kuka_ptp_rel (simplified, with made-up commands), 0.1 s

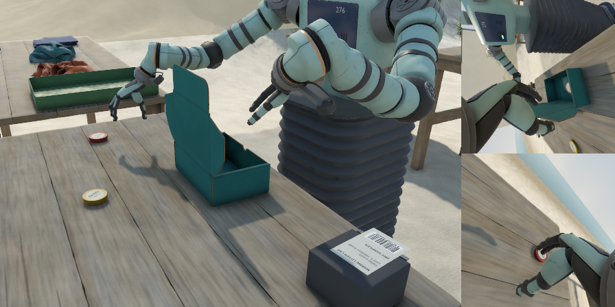R joints 43 39 -27 87 51 -99 87, 597 -296 90, -1 0 -100, 89 -45 -1, 72, tips 13 -3 104, 18 82 105, 3 82 106. L joints 53 41 -2 71 148 -138 -69, 547 252 244, 45 -46 -76, 72 69 0, 44, tips 13 -11 104, 18 -67 106, 3 -67 105. Torso joints 272. Base. Camera 1009 850 505, -51 -75 -41, -83 56 1

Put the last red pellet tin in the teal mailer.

R: PTP_REL {A1 1.81, A2 0.30, A3 -0.02, A4 -5.53, A5 -0.38, A6 4.54, A7 -4.36}
R: GRIP(72.0)
L: GRIP(43.7)
